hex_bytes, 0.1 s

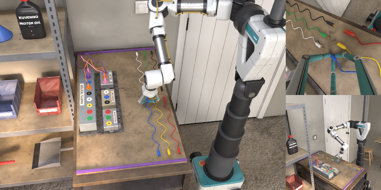R 42 1202 1195, -7 91 42, 14 42 -90, 17, tips 0 -18 200, 12 6 199, -11 6 199. Base. Camera 1229, 1 70 72, 100 -2 0

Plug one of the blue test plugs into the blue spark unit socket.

8047FE802800800800EDF8008127F37EB7F77FB8008008008017FB801
